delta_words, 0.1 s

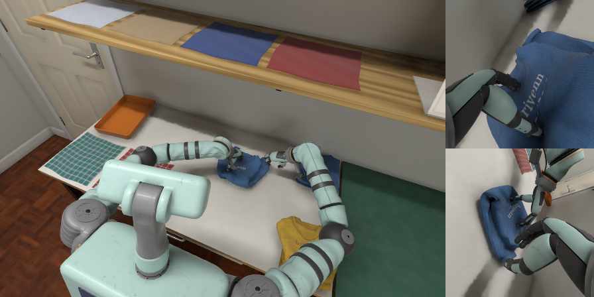R 258 748 602, 12 95 30, -92 0 38, 32, tips 13 17 104, 17 62 105, 4 61 105. L 97 823 656, -1 100 0, -67 0 -74, 77, tips 12 5 104, 18 -84 105, 4 -84 104. Base. Camera 1641, 4 74 67, 100 -5 0

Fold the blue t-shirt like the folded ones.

R left 8 down 1 away 12 tipaway 0 open 1t500500500i500500500m500501500 L left 9 down 1 away 10 tipaway 0 close 1t500500501i500501500m499500500 B500500500
